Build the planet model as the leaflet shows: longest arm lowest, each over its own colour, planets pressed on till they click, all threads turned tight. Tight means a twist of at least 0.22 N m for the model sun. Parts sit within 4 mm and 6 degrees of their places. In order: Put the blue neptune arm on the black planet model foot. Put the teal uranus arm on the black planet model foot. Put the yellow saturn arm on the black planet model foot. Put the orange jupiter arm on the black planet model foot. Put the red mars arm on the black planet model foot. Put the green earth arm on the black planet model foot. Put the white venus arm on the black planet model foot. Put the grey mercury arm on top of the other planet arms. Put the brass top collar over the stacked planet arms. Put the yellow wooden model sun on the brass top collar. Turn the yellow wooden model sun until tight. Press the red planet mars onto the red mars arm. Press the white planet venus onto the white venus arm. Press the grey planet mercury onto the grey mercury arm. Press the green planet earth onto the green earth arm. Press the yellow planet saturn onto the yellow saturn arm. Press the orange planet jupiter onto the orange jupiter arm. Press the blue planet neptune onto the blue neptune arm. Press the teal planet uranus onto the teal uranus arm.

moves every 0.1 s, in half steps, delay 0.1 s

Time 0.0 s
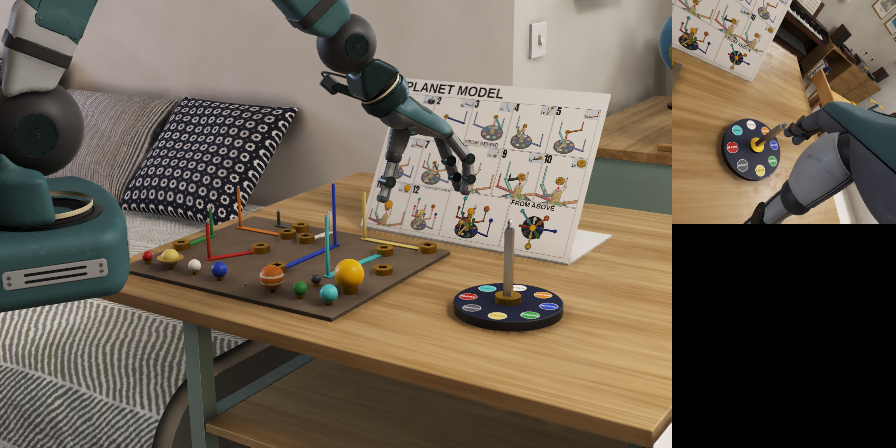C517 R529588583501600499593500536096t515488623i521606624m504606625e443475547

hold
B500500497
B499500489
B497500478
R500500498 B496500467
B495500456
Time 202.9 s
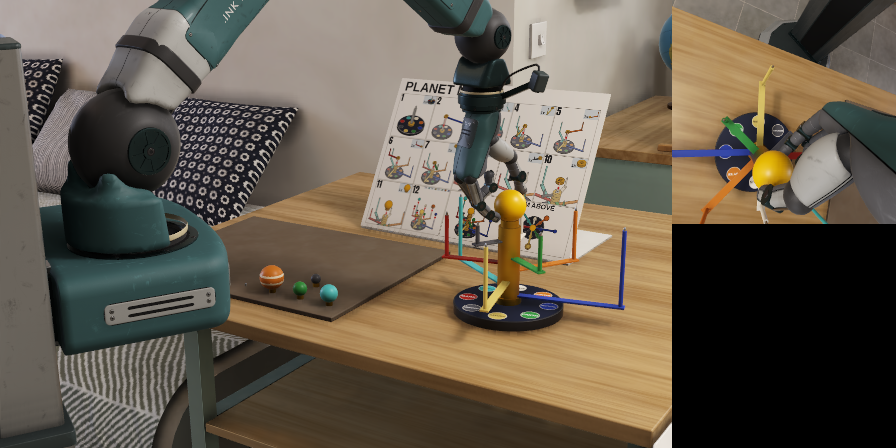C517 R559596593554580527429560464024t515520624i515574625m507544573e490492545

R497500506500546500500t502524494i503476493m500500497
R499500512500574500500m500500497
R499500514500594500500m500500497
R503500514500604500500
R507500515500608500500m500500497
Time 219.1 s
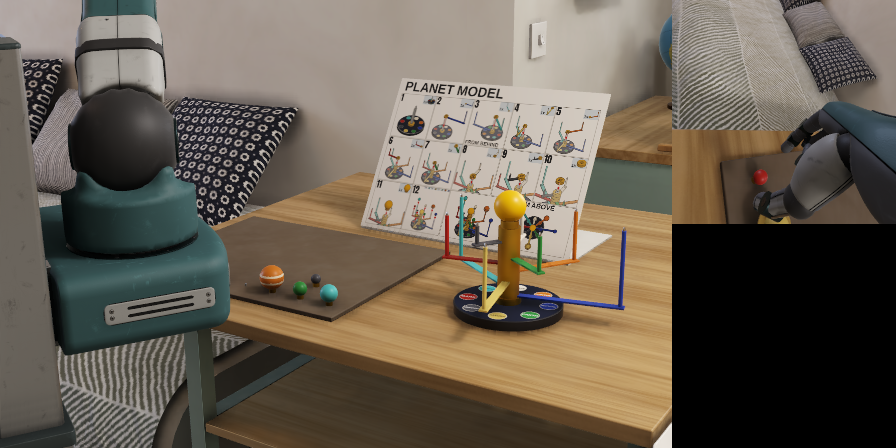C517 R418623655500600500485500599032t515514624i515579625m507543574e434500574

Rt500504500i500495500m499500501
Ri500495500
Rt500502501i500498501m500500501
Rt500503500
Rt501509499i501491499m500500499
Rt500502500i500499500m500501500
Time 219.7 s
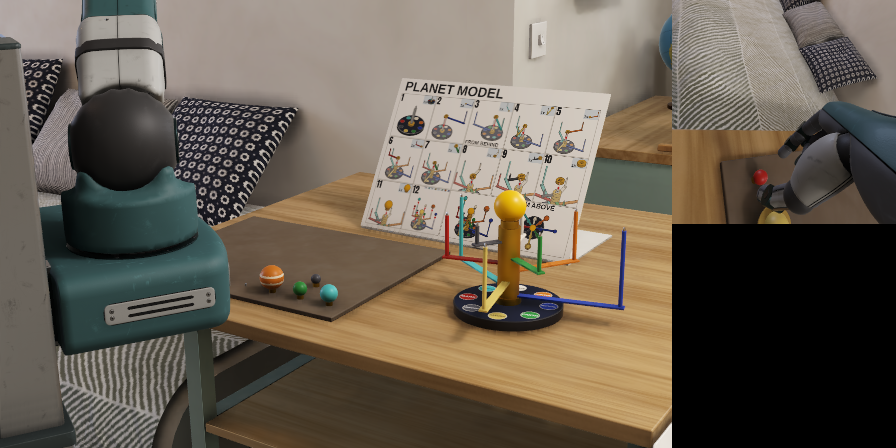C517 R418623655500600500485500599022t515521624i515572626m506543574e434500574

hold
R500502500m500500501
R500514500
R500528500
R500534502
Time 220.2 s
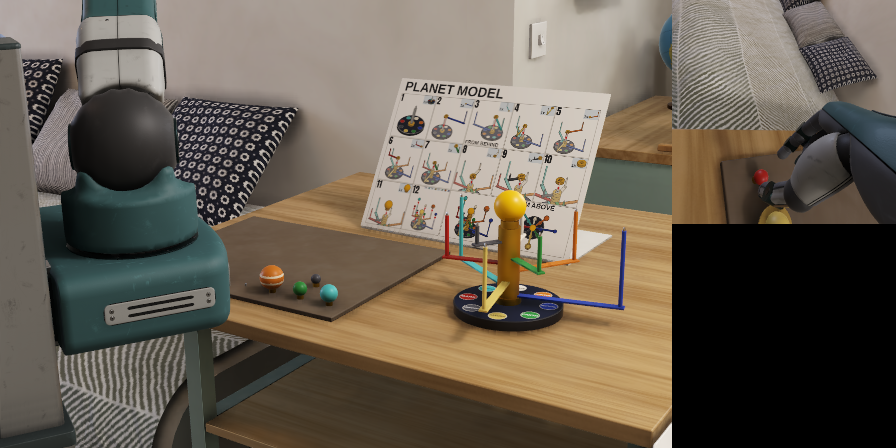C517 R418624655500600500485500599020t515523624i515571626m506544574e434501575

R500532502
R500520500
hold
hold
hold
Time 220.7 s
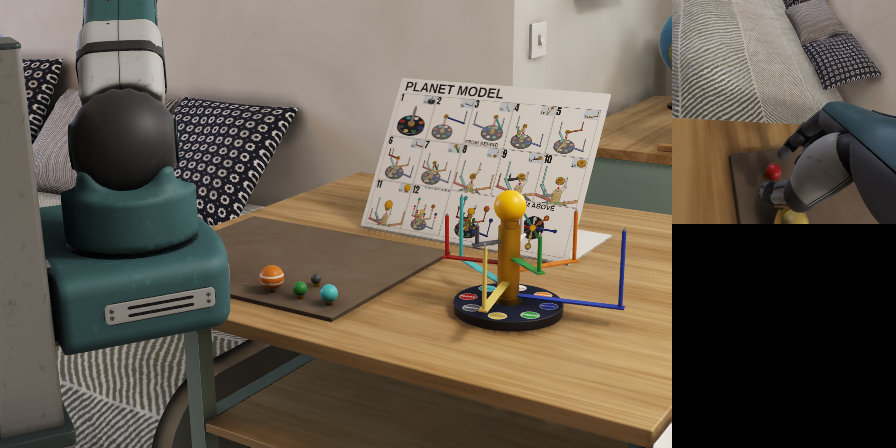C517 R418630655500600500485500599020t515522624i515571626m506543575e433505578

Rt500506500i500494500
hold
Ri500494500
Rt500505500i500494500
Rt500504500i500494500
Rt499504500i500494500
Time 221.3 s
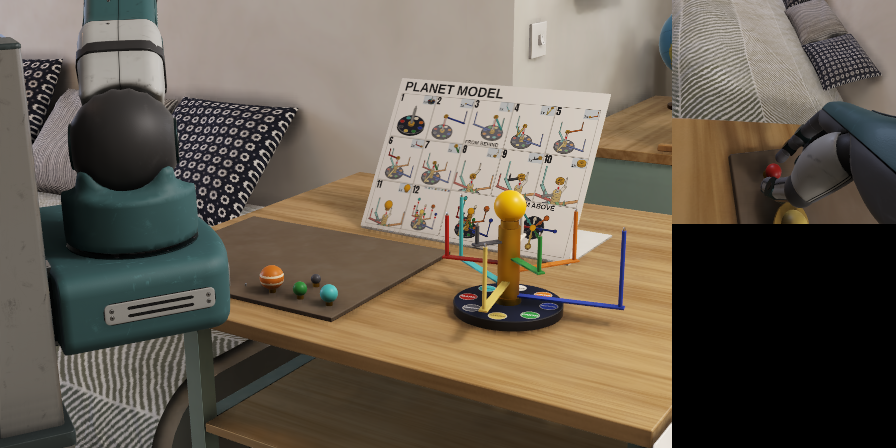C517 R418630656500600500485500599011t515529624i515565626m506543575e433505578

Rt500504500i501494500
Rt500505500i501494500
Rt500502499i500497499
Rt501505498i501494497m500500498
Rt501509497i502490496m500500497
